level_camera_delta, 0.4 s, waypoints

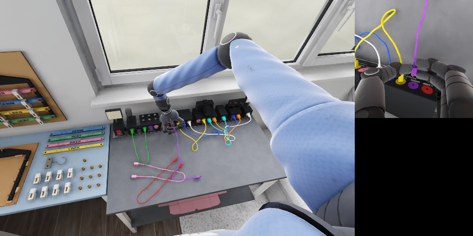R 19 901 692, 29 96 -2, -92 28 -26, 5, tips 0 -14 157, 15 12 158, -15 15 160. Base. Head -16 49. Camera 961, 3 75 66, 100 -4 0

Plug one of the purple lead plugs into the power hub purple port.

R496503514500500501495t500516490i500488493m500483491 B500500500
